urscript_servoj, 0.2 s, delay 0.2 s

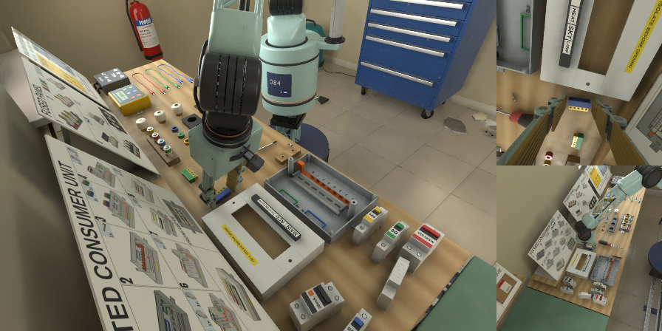R joints -15 55 73 -17 64 134, 915 155 28, -11 -30 -95, 94 -34 0, 60. Torso joints 41. Base. Camera 1275 466 534, -63 -39 -67, -44 89 -10
servoj([-0.2698, 0.9617, 1.2734, -0.2885, 1.1154, 2.3441])
rq_move(169)
set_torso([0.041])
set_base([0.000, 0.000, 0.0000])

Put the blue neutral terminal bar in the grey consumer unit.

servoj([-0.1166, 0.8398, 1.5308, 0.2071, 0.7223, 1.8865])
set_base([0.000, 0.000, 0.0005])
